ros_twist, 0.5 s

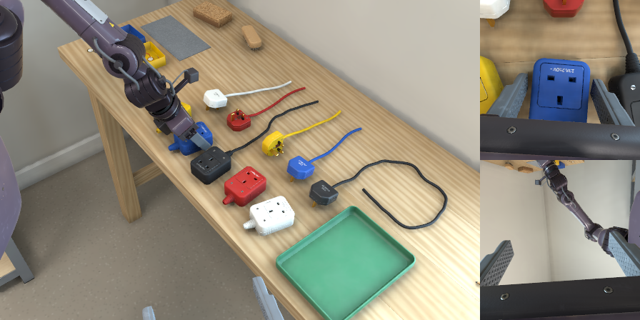R 419 -49 350, -39 90 -22, -92 -40 -2, 110. L 281 534 26, 39 30 -87, 61 -80 0, 72. Camera 484 -294 849, -8 68 -73, 99 12 0

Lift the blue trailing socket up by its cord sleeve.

right_twist: {linear: {x: 0.000, y: 0.000, z: 0.000}, angular: {x: 0.00, y: 0.00, z: 0.00}}
right_gripper: {position: 0.110}
left_twist: {linear: {x: 0.000, y: -0.001, z: 0.000}, angular: {x: 0.00, y: -0.01, z: 0.00}}
left_gripper: {position: 0.030}
